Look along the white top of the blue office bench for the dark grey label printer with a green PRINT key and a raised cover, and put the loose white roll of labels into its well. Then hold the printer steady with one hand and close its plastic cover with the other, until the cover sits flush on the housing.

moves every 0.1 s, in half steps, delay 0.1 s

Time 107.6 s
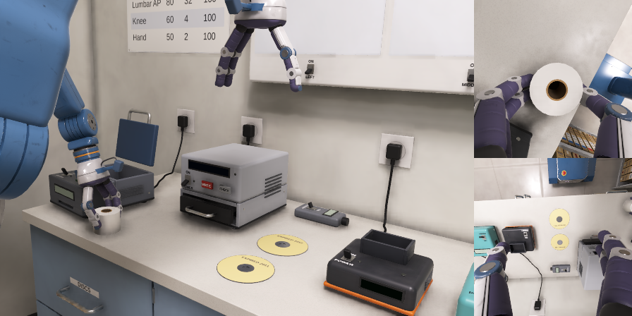C513 R509509433500600500419500559126t500425646i512574647m488574647e458446363 L422597491529595486479492403056t500539645i512466646m488467646e375472462

L497498497t500467490m500527493
L497494497t500468491i500528493m500526493
L500476500500498500500
L506456502502494501500t500469491i500527493m500525493
L514430512502486504500t500469492i500526493m500525494
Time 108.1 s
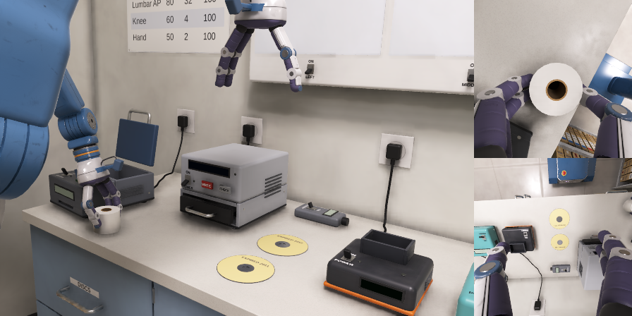C513 R509509433500600500419500559126t500425646i512574647m488574647e458446363 L423593492529595487481492402055t500539645i512466646m488468646e374469460

L519414524502478504500m500524494
L517406545502470501500t500470492
L508414559501466498500
L496430570501464498500
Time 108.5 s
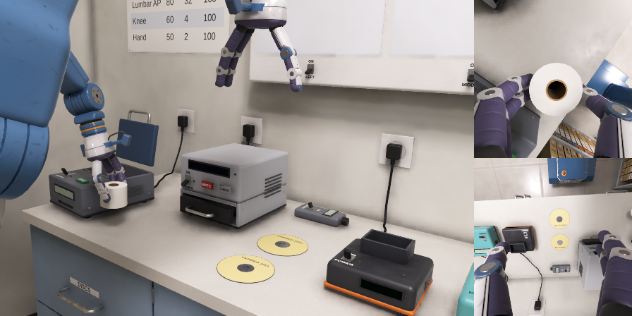C513 R509509432500600500419500559126t500425646i512574647m488574647e458446363 L426577499529595492497493400056t500539645i512466646m488467646e371462454

L488442576500462497500
L482456579500460497500
L478468581501460498500
L474482583500460500500
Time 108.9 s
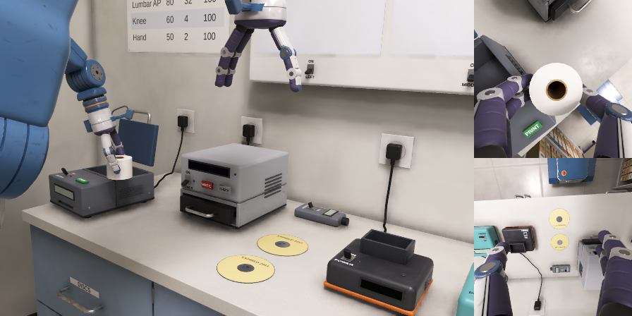C513 R509509433500600500419500559126t500425646i512574647m488574647e458446363 L424567515532595500523492403056t500539645i512466646m488467646e364462458

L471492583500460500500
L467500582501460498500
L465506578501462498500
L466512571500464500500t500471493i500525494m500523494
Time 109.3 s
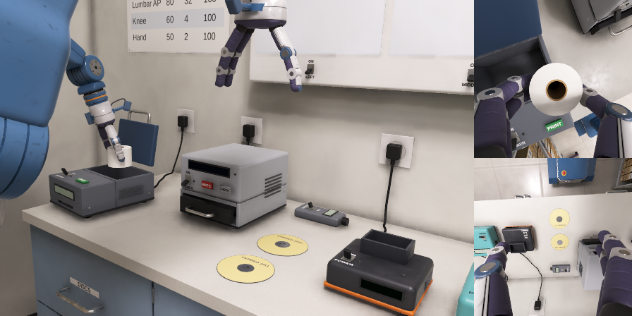C513 R509509433500600500419500559126t500425646i512574647m488574647e458446363 L418566535531595509552491415056t500539645i512466646m488467646e360469465

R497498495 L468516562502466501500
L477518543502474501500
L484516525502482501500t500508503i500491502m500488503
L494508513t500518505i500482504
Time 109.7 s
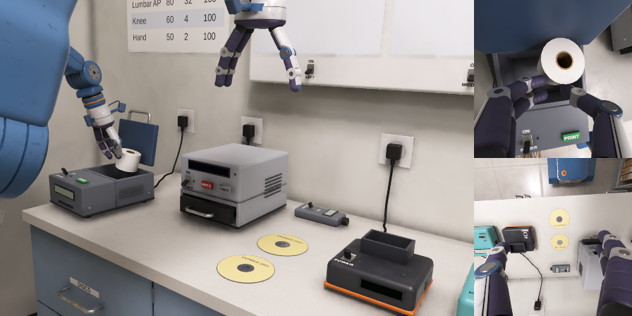C513 R508508432500600500419500559126t500425646i512574647m488574647e458446363 L413569544528595514567491426016t500518641i512484643m488485642e360475469

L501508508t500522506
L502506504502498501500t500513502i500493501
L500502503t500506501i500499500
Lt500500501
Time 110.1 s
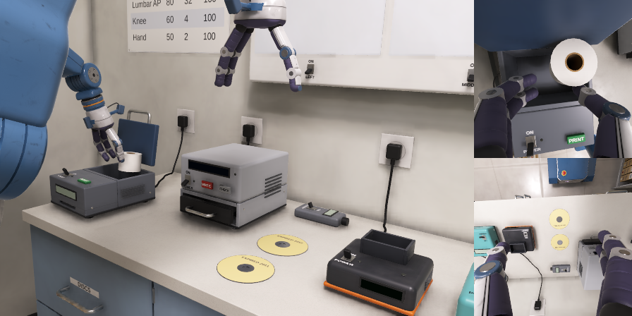C513 R509509433500600500419500559126t500425646i512574647m488574647e458446363 L413570546528595515567492427057t500542646i512468647m488469646e360475469

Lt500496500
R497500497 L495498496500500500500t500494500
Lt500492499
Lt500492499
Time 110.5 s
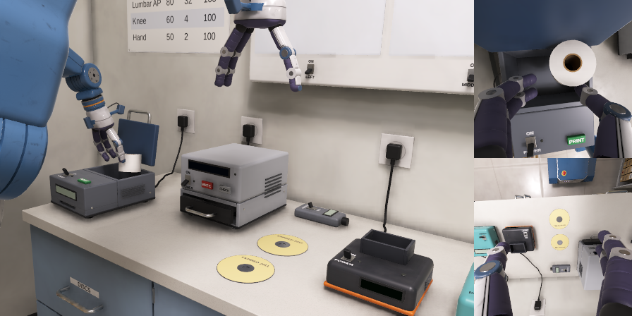C513 R509509432500600500419500559126t500425646i512574647m488574647e458446363 L413570545528595515567492426053t500539646i512468647m488469646e360475469

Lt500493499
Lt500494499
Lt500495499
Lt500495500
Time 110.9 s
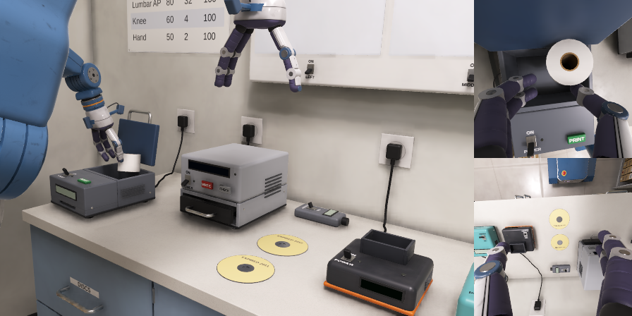C513 R509509432500600500419500559126t500425646i512574647m488574647e458446363 L412570545528595515567492426048t500534645i512468647m488469646e360475469

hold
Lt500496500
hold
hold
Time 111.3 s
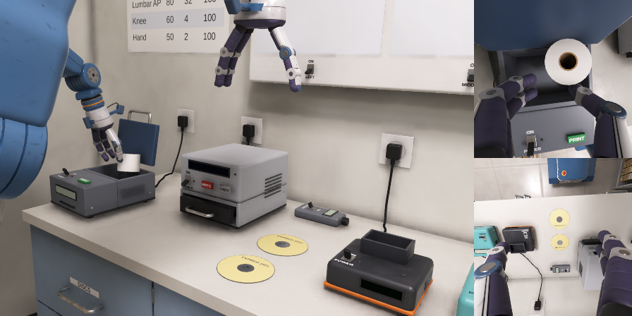C513 R509509432500600500419500559126t500425646i512574647m488574647e458446363 L412570545528595515567491426047t500532646i512468647m488469646e360475469

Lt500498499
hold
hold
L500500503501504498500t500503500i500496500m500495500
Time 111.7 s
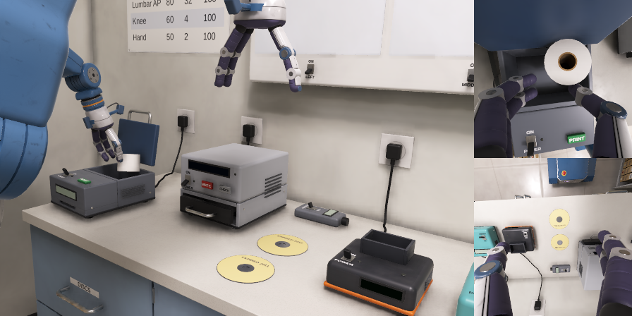C513 R509509432500600500419500559126t500425646i512574647m488574647e458446363 L412570545528595515567491426047t500532645i512468647m488469646e360475469

L502500507500512494500t500504500
L505502507498522493500t500504500i500496500
R498500499 L510504503496530492500t500502500
L514504502495534490500
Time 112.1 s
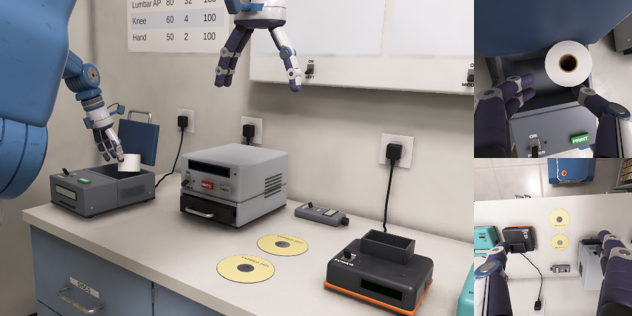C513 R509509432500600500419500559126t500425646i512574647m488574647e458446363 L413570546533594510558488419057t500538645i512464647m488465646e360479472

L517502501495538488500
L517502499495536488500
L515506492493534489500
L512510486494528492500t500497500
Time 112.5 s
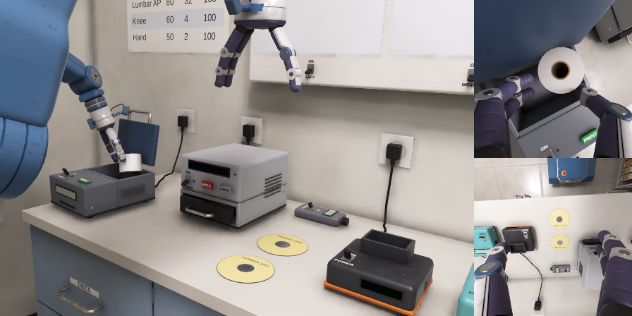C513 R509509432500600500419500559126t500425646i512574647m488574647e458446363 L418571547541591494531480407059t500540645i512464647m488464646e363488476

L507510485494520495500t500496500
L501506483t500499500
L496504480498504499500
L495508478497502500500
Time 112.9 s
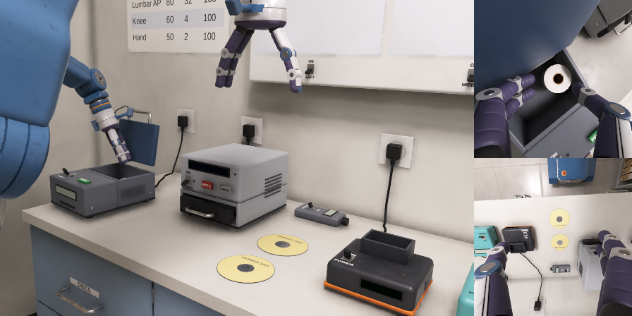C513 R509509433500600500419500559126t500425646i512574647m488574647e458446363 L419571548543590490523479405055t500537646i512467646m488464646e365492477

Li500496500
Li500497500
R497500500t500505500i500494500m500494500 L490512478t500505500i500490500m500494500
R493506505503498503500t500512500i500488500m500488500 L475508474493496502500t500517500i500473499m500482500
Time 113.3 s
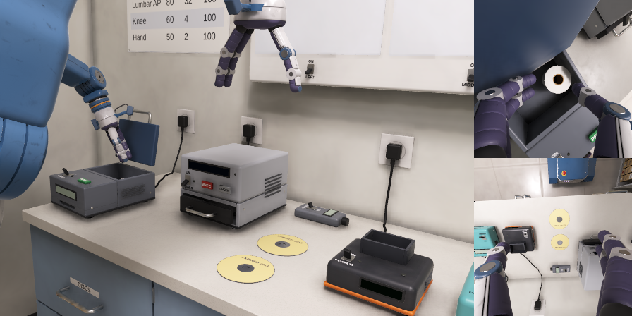C513 R509509432500600500419500559126t500426646i512572647m488572647e458446363 L419570548543590491522479405056t500538645i512467646m488463646e365492477

R487512512505496507500t500511500i500489500m500489500 L452502473493488502500t500517500i500469499
R478520520508494509500t500510499i500490499m500490499 L425498471487478502500i500478499m500488500
R470524527509494511500t500507499i500489499m500489499 L407494474485470503500i500497500
R463530534511492515500t500506500i500496500m500496500 L399490480483464501500i500505501
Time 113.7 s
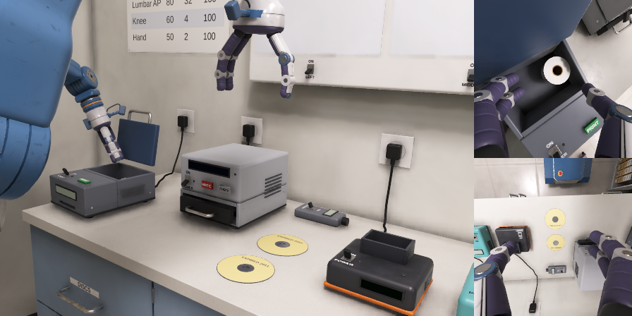C513 R505513437494600504418492556100t500440645i512557647m488557647e458447365 L407570544544589490535473410095t500555646i512439646m488447647e354484476

R459534539514490517500t500506500i500495500m500495500 L405490488485462503500i500507501
R461540543516490519500t500499501i500496501m500496501 L412498486483462501500i500504500
R461540543516490519500t500510501i500486500m500486500 L421506482483462501500
R459538542516490519500t500502500i500499500m500499500 L429518479482462500500
